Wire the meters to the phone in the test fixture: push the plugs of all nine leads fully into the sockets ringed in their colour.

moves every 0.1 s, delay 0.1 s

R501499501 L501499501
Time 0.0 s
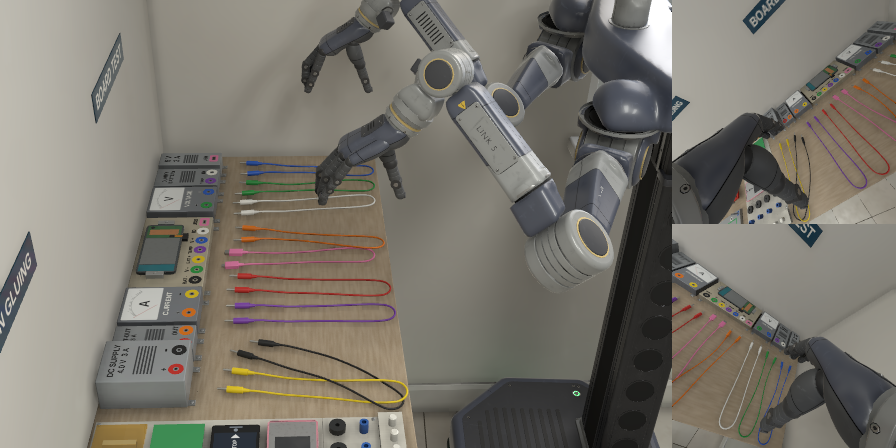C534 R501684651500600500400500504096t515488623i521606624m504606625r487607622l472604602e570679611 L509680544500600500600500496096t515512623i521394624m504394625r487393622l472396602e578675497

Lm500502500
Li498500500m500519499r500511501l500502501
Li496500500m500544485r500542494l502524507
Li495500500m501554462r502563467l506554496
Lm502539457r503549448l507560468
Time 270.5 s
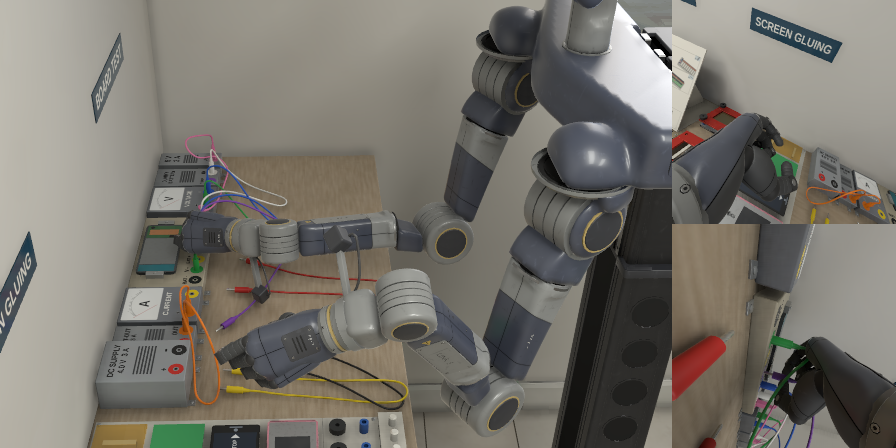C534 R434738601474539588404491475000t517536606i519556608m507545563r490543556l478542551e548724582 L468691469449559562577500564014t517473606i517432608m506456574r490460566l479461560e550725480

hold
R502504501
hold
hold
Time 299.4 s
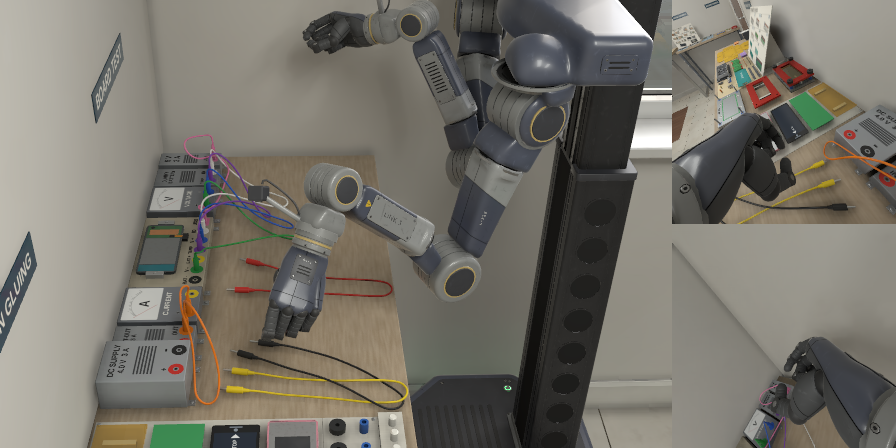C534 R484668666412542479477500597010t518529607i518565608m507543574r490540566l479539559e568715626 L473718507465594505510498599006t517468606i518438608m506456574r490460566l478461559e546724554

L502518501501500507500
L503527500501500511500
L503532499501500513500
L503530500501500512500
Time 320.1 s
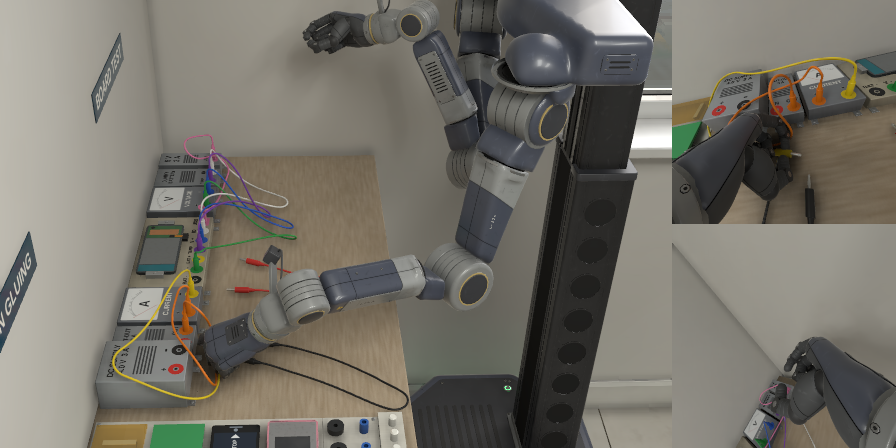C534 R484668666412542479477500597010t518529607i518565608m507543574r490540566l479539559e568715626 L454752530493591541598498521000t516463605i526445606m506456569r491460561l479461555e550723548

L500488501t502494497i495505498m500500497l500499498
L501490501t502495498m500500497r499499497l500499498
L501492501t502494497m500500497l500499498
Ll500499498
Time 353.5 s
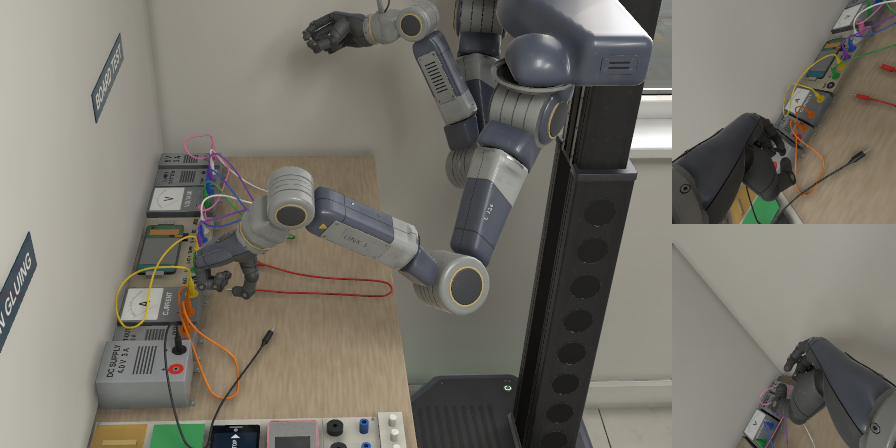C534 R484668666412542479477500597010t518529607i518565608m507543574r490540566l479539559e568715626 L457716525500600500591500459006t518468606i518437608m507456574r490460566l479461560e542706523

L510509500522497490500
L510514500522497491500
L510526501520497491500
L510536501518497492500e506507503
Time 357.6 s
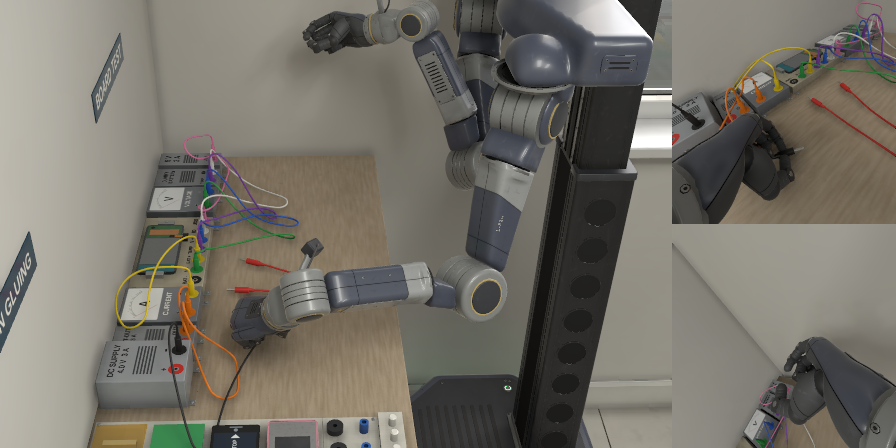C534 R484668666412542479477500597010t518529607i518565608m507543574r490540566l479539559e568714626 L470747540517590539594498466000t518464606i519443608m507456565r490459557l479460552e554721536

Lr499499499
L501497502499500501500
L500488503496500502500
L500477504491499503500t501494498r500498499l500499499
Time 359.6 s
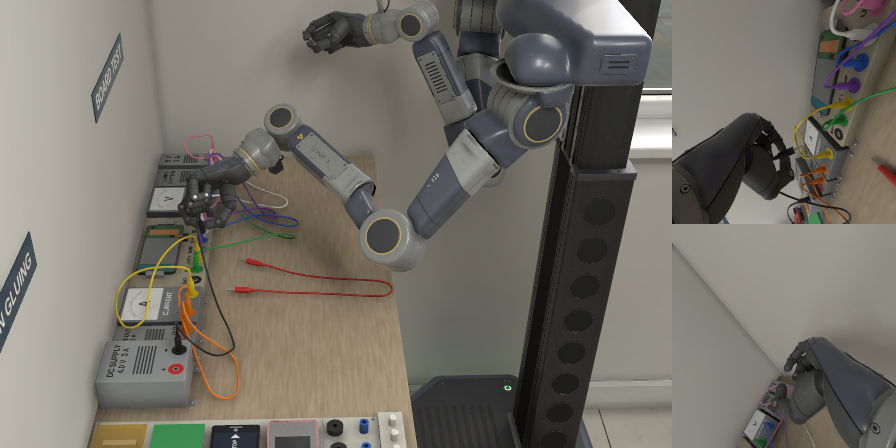C534 R484669666412542479477500597010t518529607i518565608m507543574r490540566l479539559e568715626 L439718574480560423598504479000t518464606i518443608m507455562r490457556l478458550e522706548

L492532497487499504500t501490495i502510494
L496524496491500503500t502488494i503511493
L498514498495500501500t501489494
L499507499t500493497i499508496
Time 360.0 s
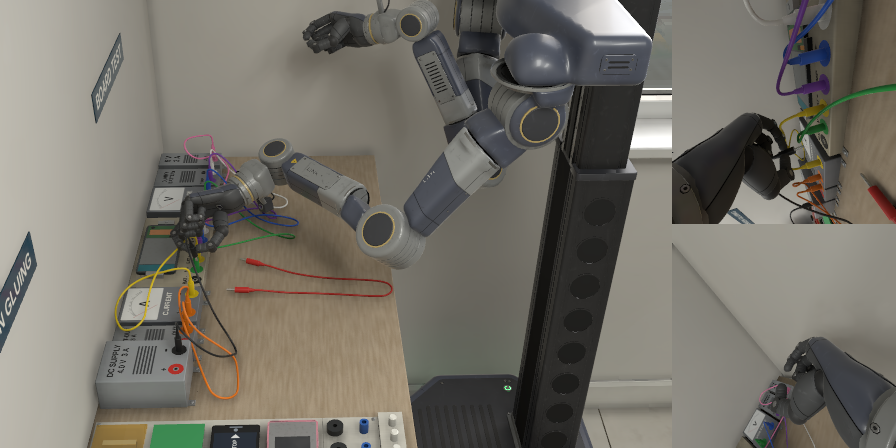C534 R484668666412542479477500597010t518529607i518565608m507543574r490540566l479539559e568715626 L435730573479545413598506480000t518463606i524444608m507455562r490457556l478458550e522707553

Lt500494497i493505498
Li495505497
Li499507496
hold
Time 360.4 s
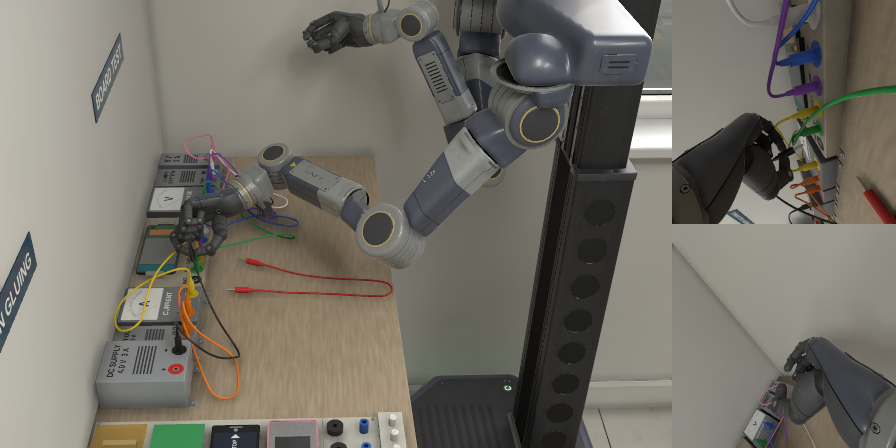C534 R484669666412542479477500597010t518529607i518565608m507543574r490540566l479539559e568715626 L434731573479544413598506480000t517463606i519443609m507455562r490457556l478458550e522707553

hold
hold
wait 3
L501507500496499497500
L500514499493499493500
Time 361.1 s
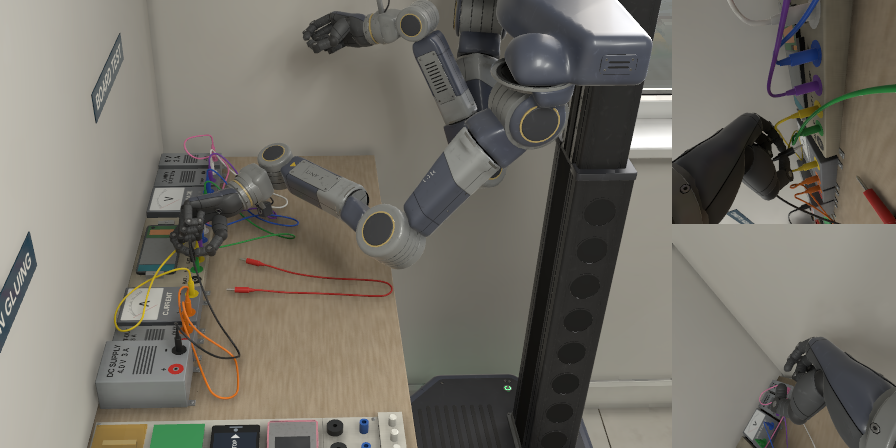C534 R484668666412542479477500597010t518529607i518565608m507543574r490540566l479539559e568715626 L435731573480544412598505480000t517464606i518443608m507455562r490457556l478458550e522707553

L500513499493500493500
L500508499496500496500
L501506500498500498500
L501505500
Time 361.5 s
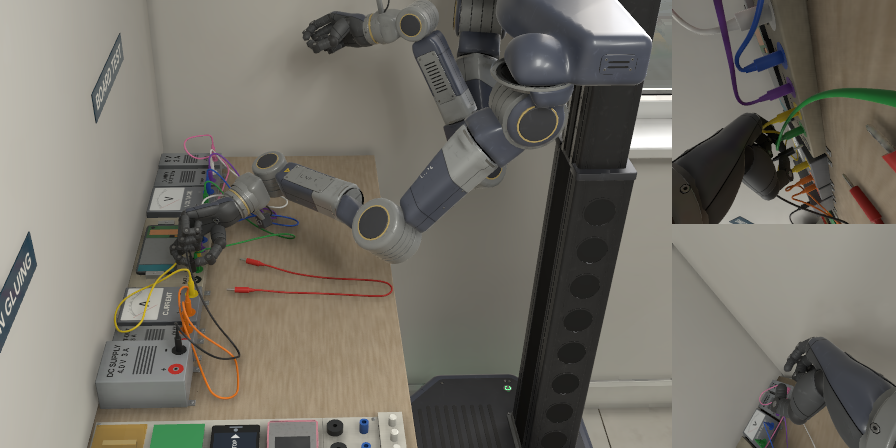C534 R484669666412542479477500597010t518529607i518565608m507543574r490540566l479539559e568715626 L434736572484538409598495481000t517464606i518443608m507455562r490457556l478458550e521706557

L502504501e498498500
L502502503
L501500500t502492496i502508495
L500501497
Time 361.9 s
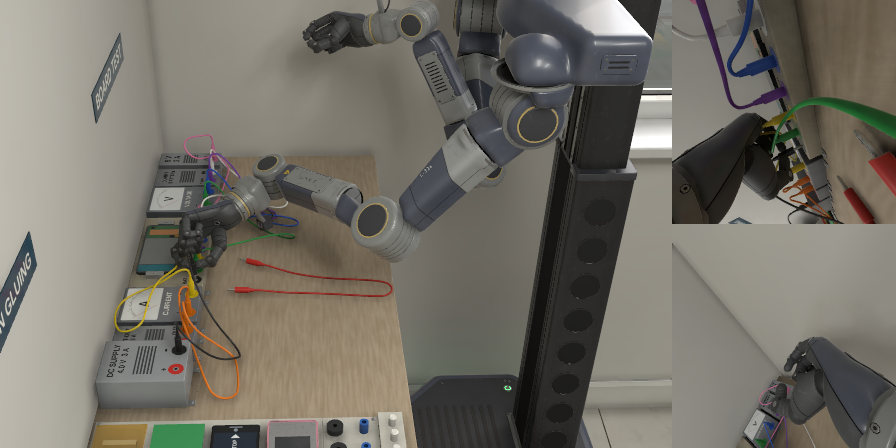C534 R484669666412542479477500597010t518529607i518565608m507543574r490540566l479539559e568715626 L434738572484538409598495480000t517464606i518443608m507455562r490457556l478458550e520706557

L500501499t501493497i501507496
L502501502
L502501502i501508496
L502502500i501507496
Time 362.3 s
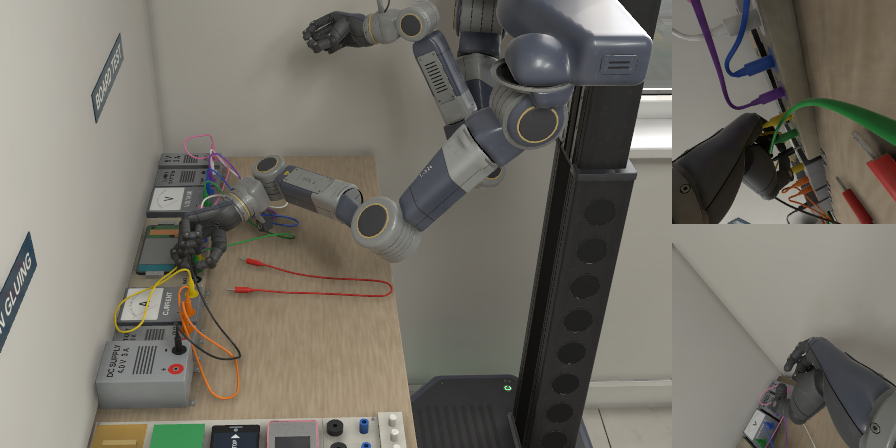C534 R484669666412542479477500597010t518529607i518565608m507543574r490540566l479539559e568715626 L434738572484538409598495481000t517464606i518443608m507455562r490457556l478458550e520706557

Lt502492496i502509495
Lt502490495i502510494
Lt502489494i503511493
Lt502488493i503512492
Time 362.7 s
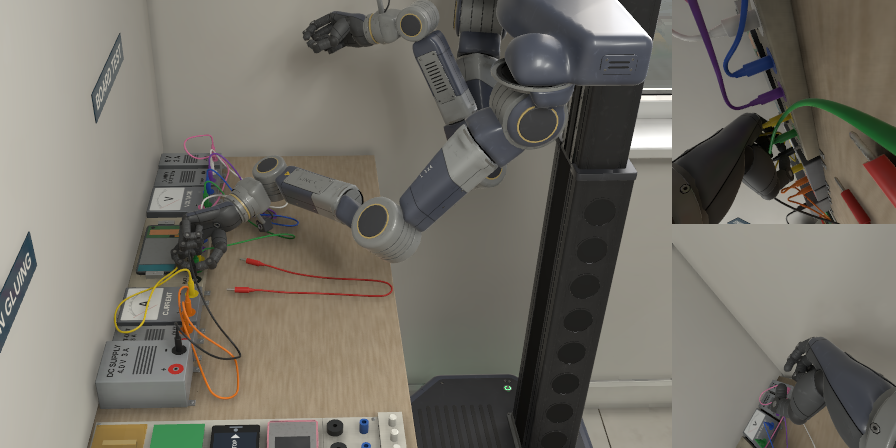C534 R484669666412542479477500597010t518529607i518565608m507543574r490540566l479539559e568715626 L434738572484538409598495481000t517463606i519443609m507455562r490457556l478458550e520706557

Lt502486492i501515490
L502500501502500499500t503480487i501521484m500500501r500500501l501500501
L501500501506500499500t504477484i505522483
L501502501506500500500i505523483
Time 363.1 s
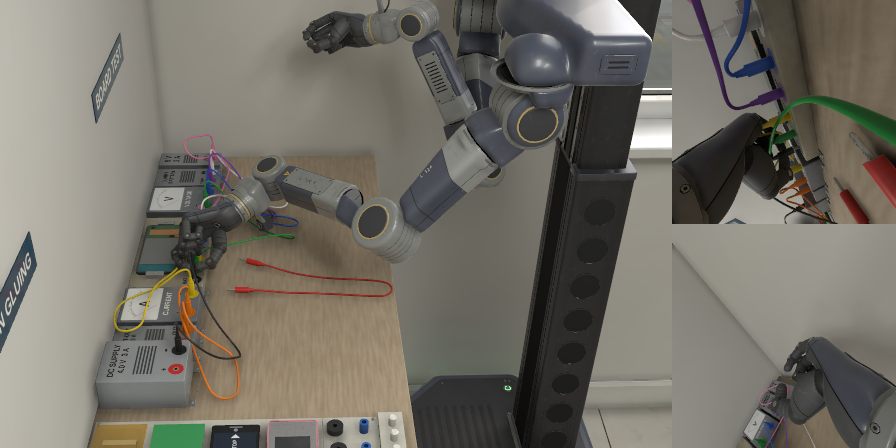C534 R484669666412542479477500597010t518529607i518565608m507543574r490540566l479539559e568715626 L435739572484540410598495481000t517462606i518443608m507455563r490457556l478458551e521706557

L502505501t504479486i505521485m500500499r500500499
L502507501t504482488i504519487l500500499
L502509501t505479486i505521484
L502510501t505477484i506523482
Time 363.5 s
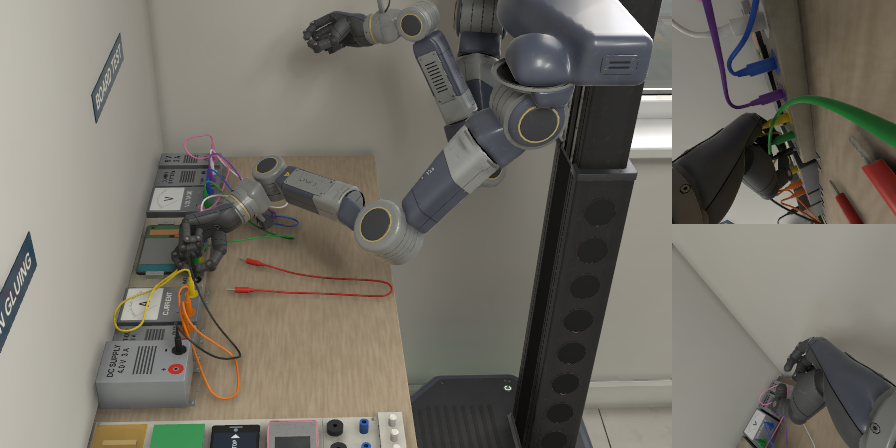C534 R484668666412542479477500597010t518529607i518565608m507543574r490540566l479539559e568714626 L435740573484544412598496480000t516462606i518443609m507455562r490457556l478458551e521707556

L503512500m500500501
L503514500
L503516500
L503517499
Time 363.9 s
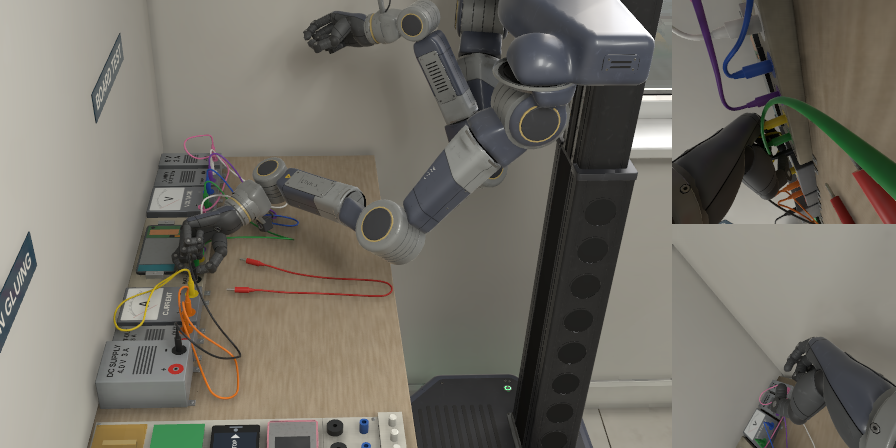C534 R485668666412542479477500597010t518529607i518565608m507543574r490540566l479539559e568715626 L435742573484545412598498480000t515462606i518443609m506455562r490457556l478458550e522707556

L503519499
L503520499
hold
L502514499
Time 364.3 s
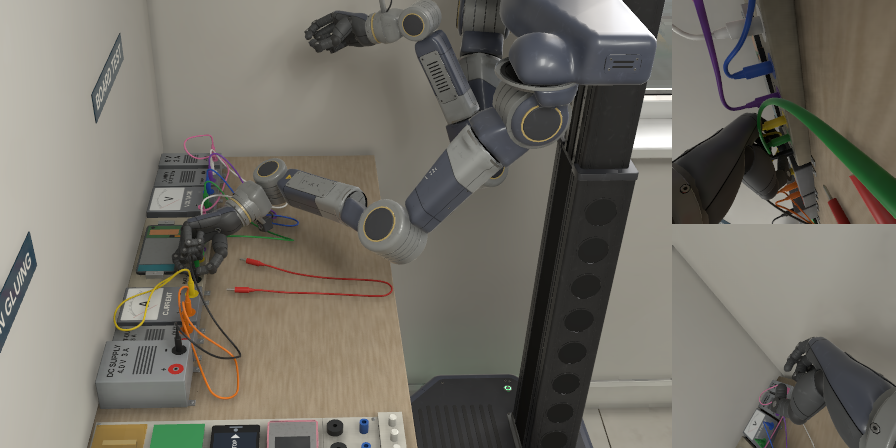C534 R485668667412542479477500597010t518529607i518565608m507543574r490540566l479539559e568715626 L435742573483546413598499480000t515462606i518443609m506455562r490457556l478458550e522707556

L501506499
L501504499
L501503499
hold
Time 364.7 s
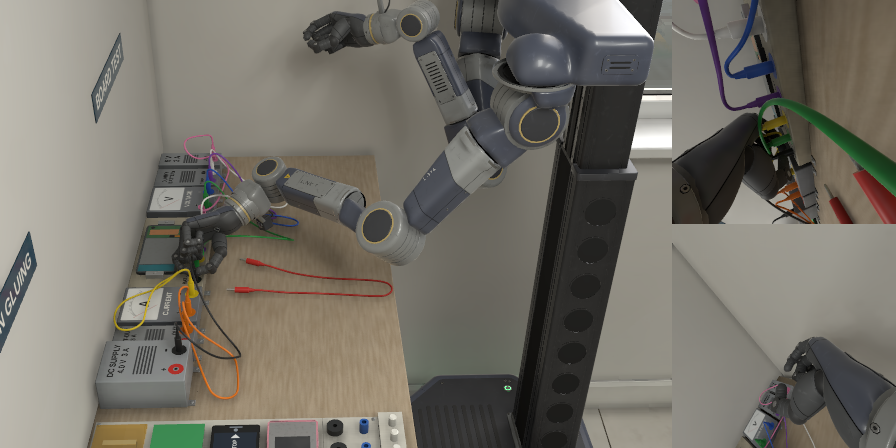C534 R484669666412542479477500597010t518529607i518565608m507543574r490540566l479539559e568715626 L435742573484547413598497480000t515462606i518443609m506455562r490457556l478458550e522707556

hold
L501503500501500502500
L501502499504500504500
L502505499503500503500
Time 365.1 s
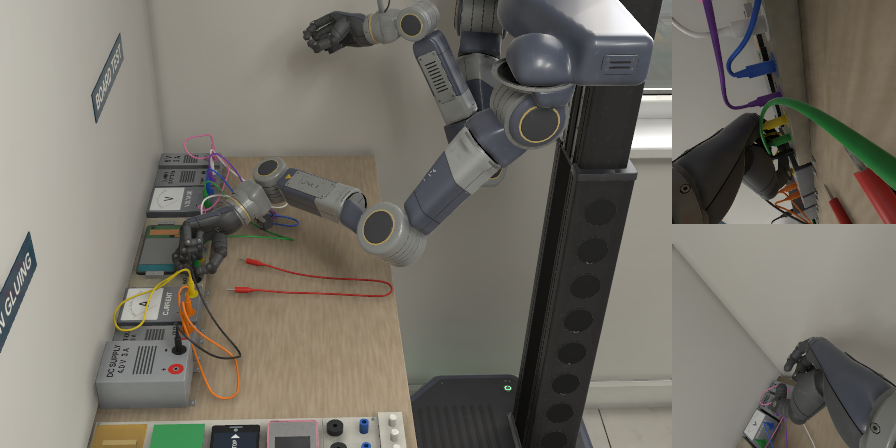C534 R484668666412542479477500597010t518529607i518565608m507543574r490540566l479539559e568714626 L435742573483548414598500480000t515463606i518443609m506455562r490457556l478458550e522708556

L502508499
L503512499
L503515499
L503518499
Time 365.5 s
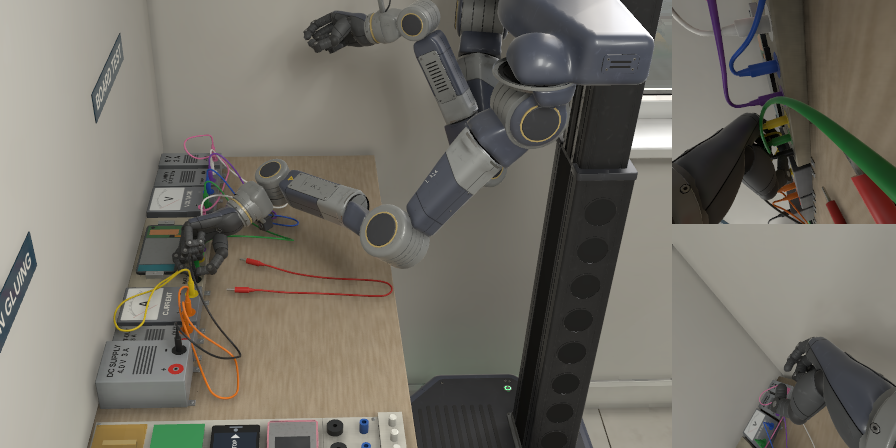C534 R485668667412542479477500597010t518529607i518565608m507543574r490540566l479539559e568714626 L435742573482549415598503480000t514462606i518443609m506455562r490457556l478458550e523709555

L503521499
L503523498
L503525498499500498500
L503526497
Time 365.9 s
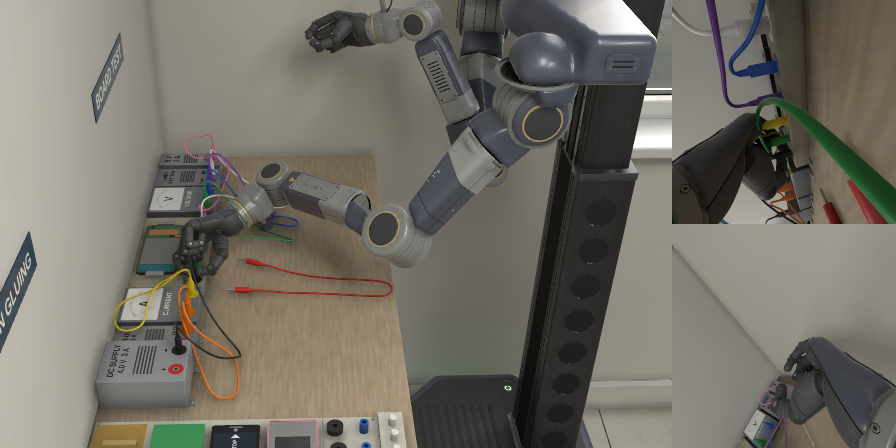C534 R485668667412542479477500597010t518529607i518565608m507543574r490540566l479539559e568715626 L435743573481550416598505481000t512462606i518443609m506455562r490457556l478458550e524709556

L503525496
L504525496
L505524496
L505524498
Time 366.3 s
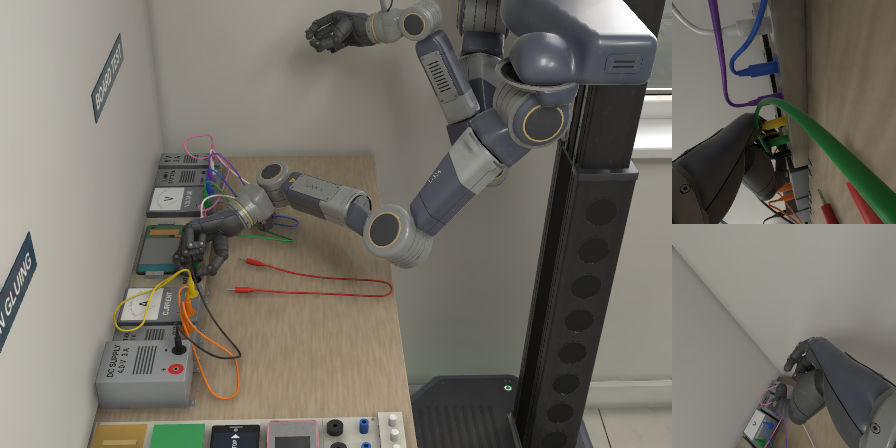C534 R485668667412542479477500597010t518529607i518565608m507543574r490540566l479539559e568715626 L435743573481551416598506481000t512462605i518443609m506455562r490457556l478458550e524709555

L505524499
L504524500
L503524500
L502524499
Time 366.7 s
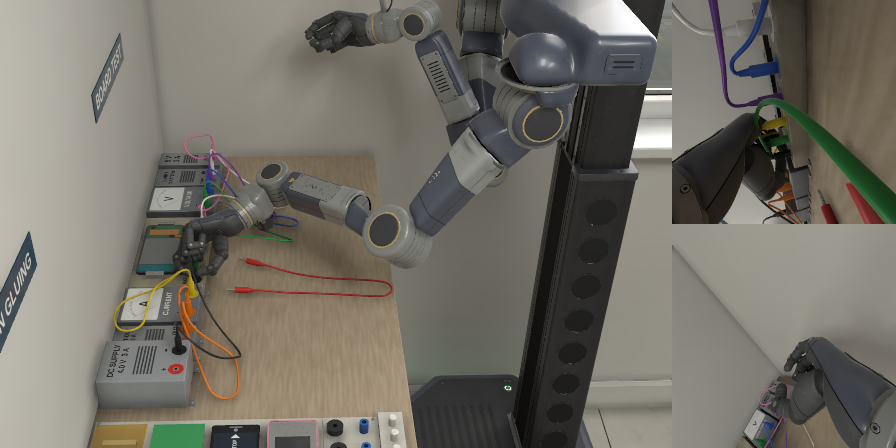C534 R485668666412542479477500597010t518529607i518565608m507543574r490540566l479539559e568715626 L435743573481551416598506481000t512462605i518443609m506455562r490457556l478458550e524709555

L502524498
hold
L503523498
L502515498
L501507498e498498499
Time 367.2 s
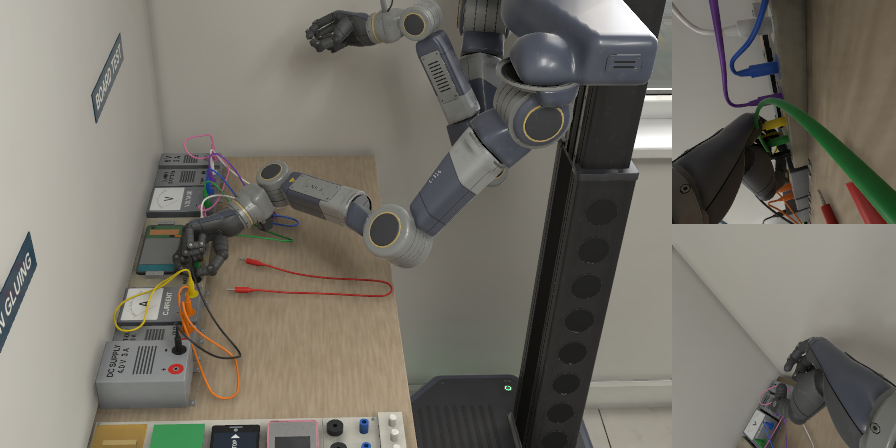C534 R486668667412542479477500597010t518529607i518565608m507543574r490540566l479539559e568715626 L435743573481551416598506481000t512462605i518443609m506455562r490457556l478458550e524709555

L501505499
L501505499
hold
hold
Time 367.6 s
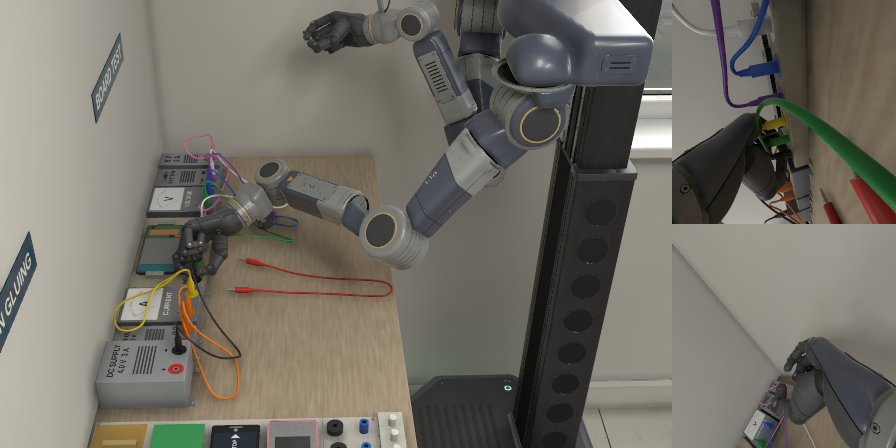C534 R484668666412542479477500597010t518529607i518565608m507543574r490540566l479539559e568714626 L435743573482551416598503481000t513462606i518443609m506455562r490457556l478458550e523709555

L501503499i506523481
L501500500t507483489i504517487m500500503r500501502l500501501
L502496506t505496498i501503495m500501506r500502506l501501503
L504492513t504507500i500493498m500499508r500501506l501502508
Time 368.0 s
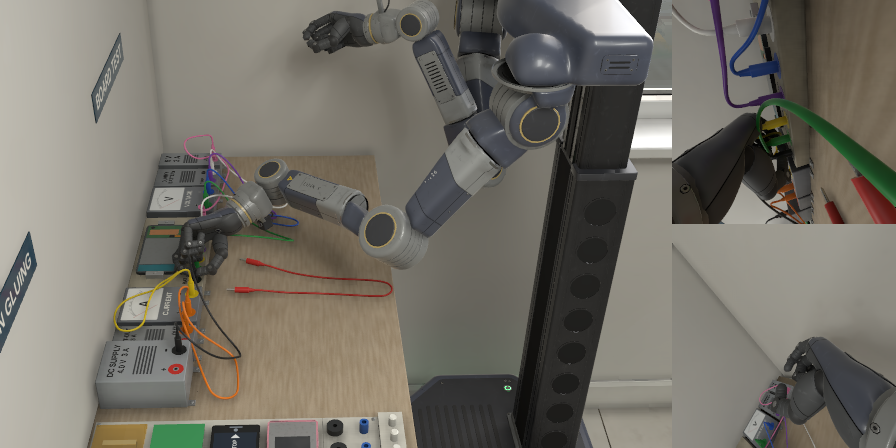C534 R484669666412542479477500597010t518529607i518565608m507543574r490540566l479539559e568714626 L435742573483550415598502481000t515463606i518443609m506456565r490458558l478459552e523708555

L504484516t503509501i499492498m500500510r500501507l500502505
L504477516t501509502i499492500m500500508r500501505l500501502
L503480511t500504500i499495500l500500502
L502488505t500500499i500497500m500500501
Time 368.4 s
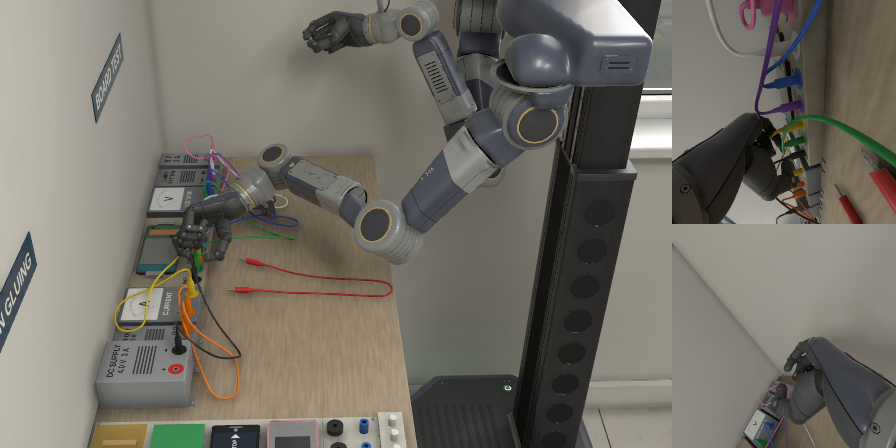C534 R484668667412542479477500597010t518529607i518565608m507543574r490540566l479539559e568714626 L436735579482549415598502480012t518472607i517434607m506456576r490460565l478461557e521707557

Li500500501m500500499
L500498500i500502501l500500501
Li500502500m500500499
hold
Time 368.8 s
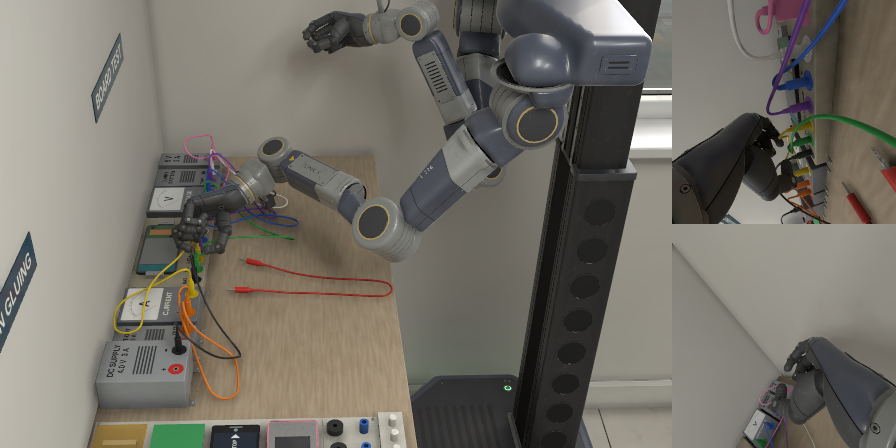C534 R484668666412542479477500597010t518529607i518565608m507543574r490540566l479539559e568714626 L436734579482549415598502481011t518471606i517434608m506456575r490460566l478461559e521706557

L502498501t500497500i501503499
L507490500503496500500t500496499i501505498m500500499r500500499l501500500
L512480499508492499500t500498500i500503500r500500501
L515475498513487499500t500495498i500505498m500500499r500500499
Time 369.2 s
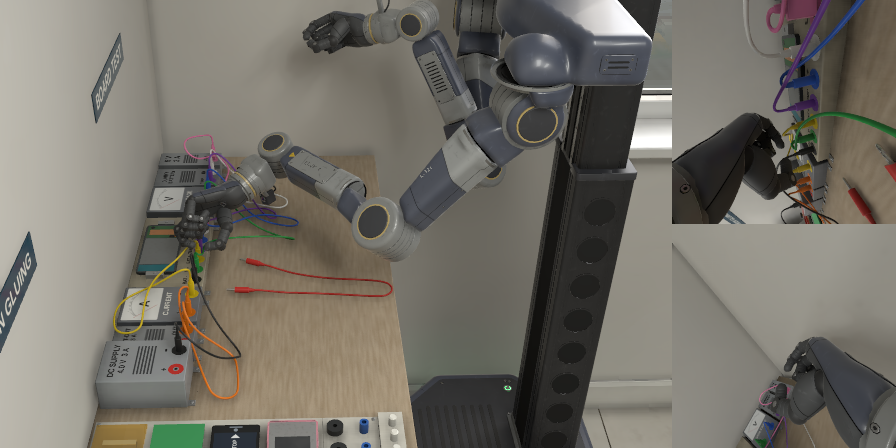C534 R484668666412542479477500597010t518529607i518565608m507543574r490540566l479539559e568714626 L438731579486552416599502485006t518468606i518438607m507456574r490460565l479461559e520706557

L516475497516483500500t500501501i500499501m500500501r500500501
L515481498517481501500t501497499i501505499m500500499r500500499l500500499
L513488497518481502500t500502501i500498501m500500501r500500501l500500501
L511492496518481503500e497496503
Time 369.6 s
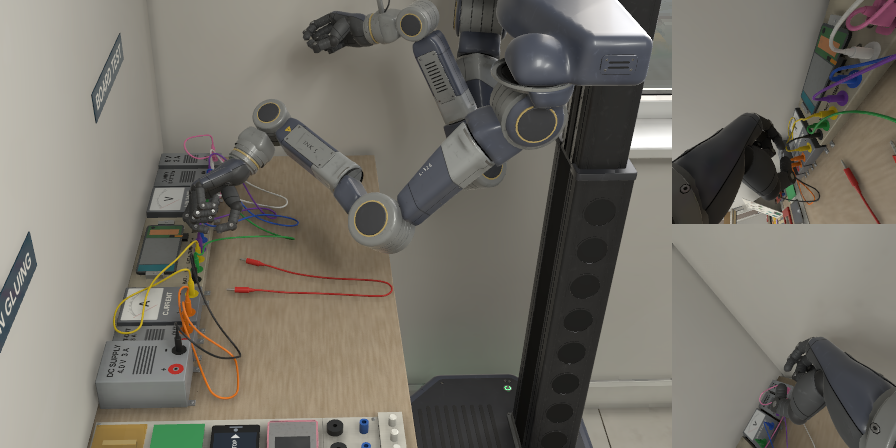C534 R484668666412542479477500597010t518529607i518565608m507543574r490540566l479539559e568714626 L445722578507574433599503514002t518466605i519441607m507457574r490460566l479461559e518704560

L511495495517481503500e498497502
L511497495517481503500e500501502
L512498496517482505500e503504501
L512498496516482507500
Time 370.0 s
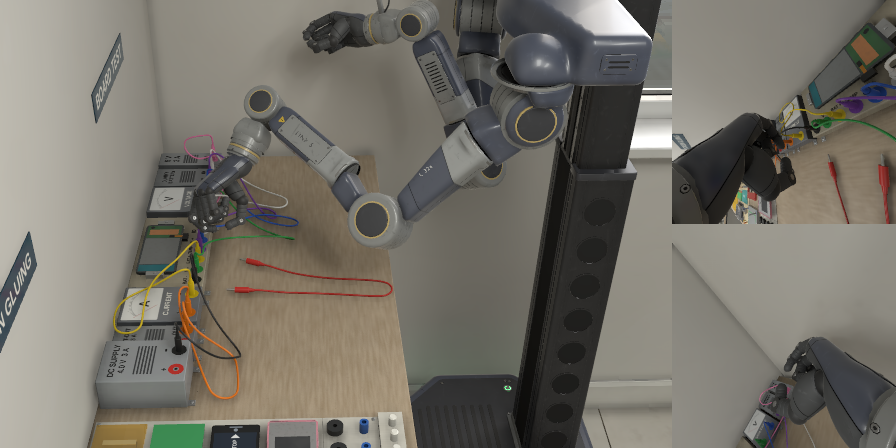C534 R484669666412542479477500597010t518529607i518565608m507543574r490540566l479539559e568715626 L450722577517588455592501538006t518468606i518438607m507457575r490460567l479461560e518704560

L512498495515481508500
L512499495515481509500
L512499496514481510500
L513499496512482512500
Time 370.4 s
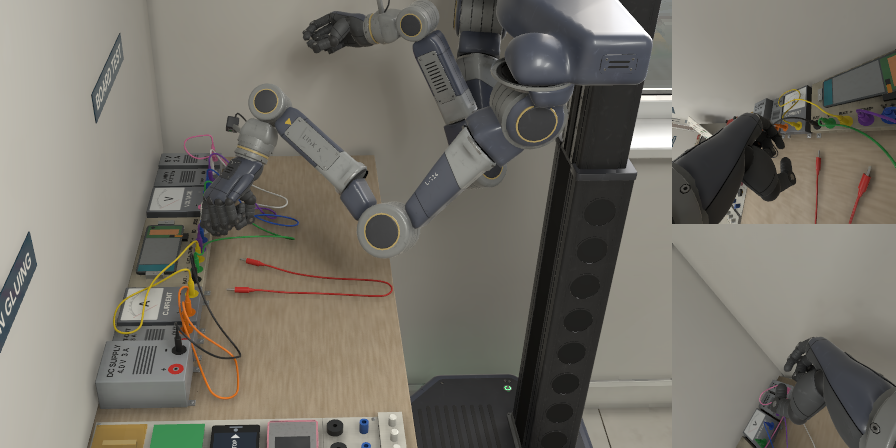C534 R484668666412542479477500597010t518529607i518565608m507543574r490540566l479539559e569715626 L454722576514597482578500563006t518468606i518438607m507457575r490460567l479461560e522708560

L514499496511482514500
L514500497510482515500
L514501498509481515500
L514503498508481515500
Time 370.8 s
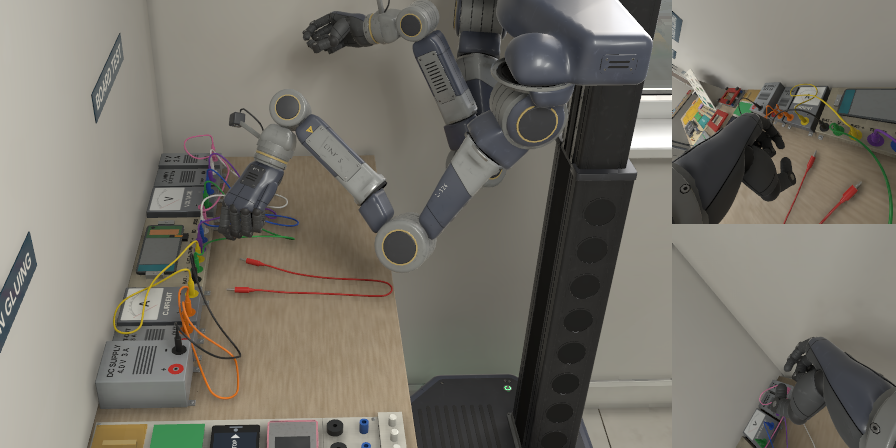C534 R484668666412542479477500597010t518529607i518565608m507543574r490540566l479539559e568715626 L460722575492600502554502584006t518468606i518438607m507457575r490460567l479461560e531716561

L514505498508482516500
L515507498508482516500
L516509498508482516500
L516515498507481516500
